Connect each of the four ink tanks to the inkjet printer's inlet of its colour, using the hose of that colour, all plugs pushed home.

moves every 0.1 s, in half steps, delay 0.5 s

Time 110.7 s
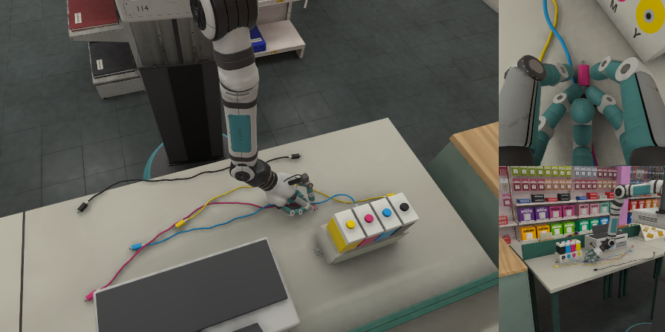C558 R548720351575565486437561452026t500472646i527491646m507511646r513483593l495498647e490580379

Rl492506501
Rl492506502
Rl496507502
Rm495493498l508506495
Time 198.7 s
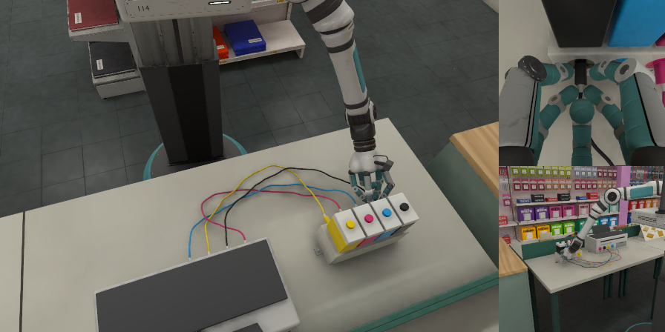C558 R597709353522568430427560534026t500471647i527492647m508510646r512483593l486495646e527584421

Rl501500500
hold
hold
R496482508
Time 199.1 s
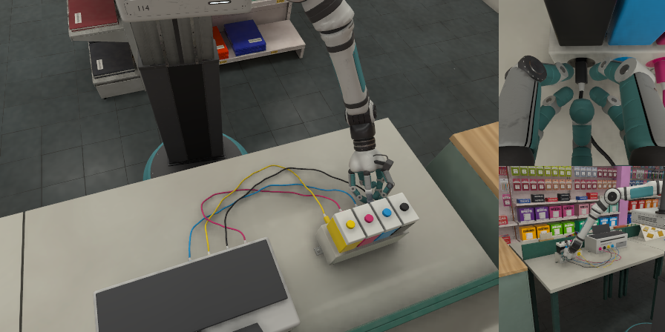C558 R597709352522568430427560534030t500471647i527492647m511515646r512483593l482494646e527584421

R494464514
R489444526
R485434538
R482428549
R478432557
R476436561
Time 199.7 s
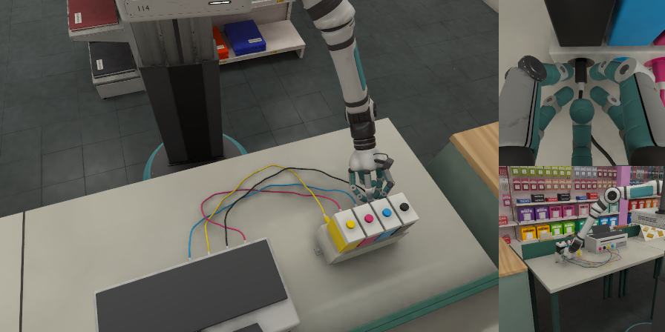C558 R596706354523567430427560534029t500471647i527492647m511515647r512483593l483494646e527580421

R478442557
R482454545
R487468532
R493482518
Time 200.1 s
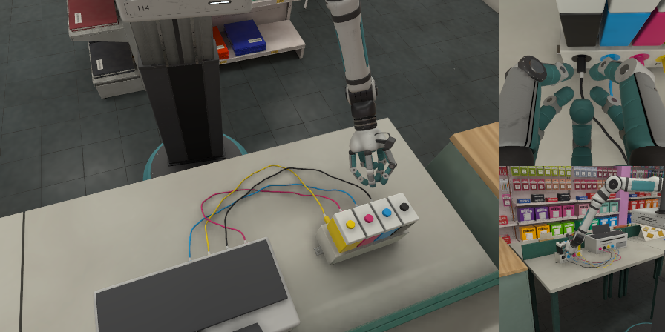C558 R593692363523567430427560534029t500471647i527492647m511515647r512483593l483494646e528563426

hold
hold
hold
hold
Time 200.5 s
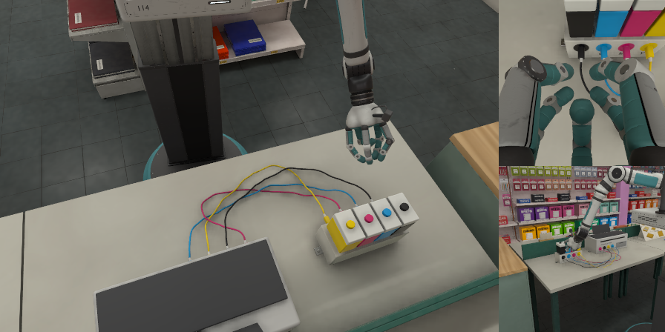C558 R590682373523567430427560534029t500471647i527492647m511515647r512483593l483494646e527551432

R496498502
hold
hold
hold
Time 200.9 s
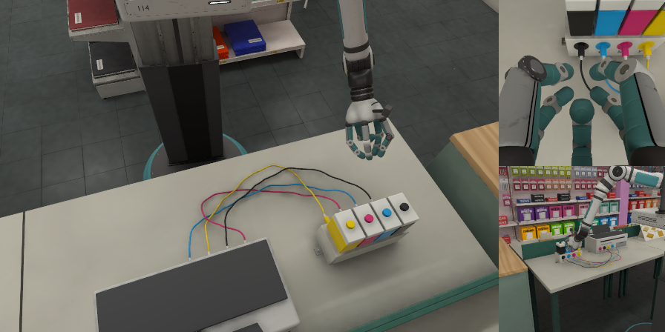C558 R590682374522568430427560534029t500471647i527492647m511515647r512483593l483494646e527550432

hold
hold
hold
hold
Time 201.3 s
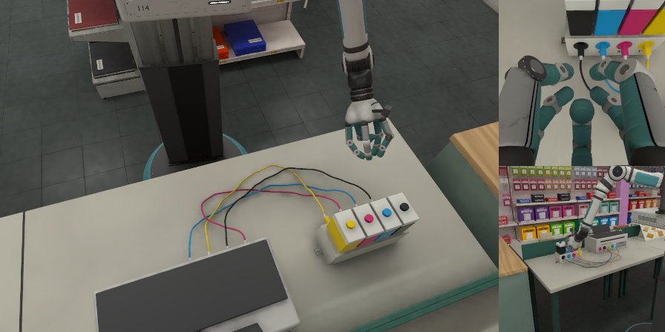C558 R589682374522568430427560534029t500471647i527492647m511515647r512483593l483494646e527550432

hold
hold
hold
hold
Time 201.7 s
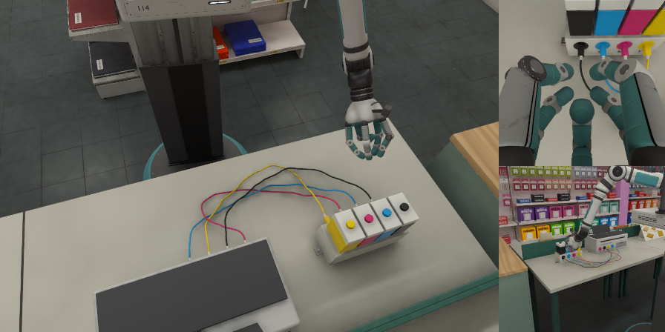C558 R589682374522568430427560534029t500471647i527492647m511515647r512483593l483494646e527550432

done
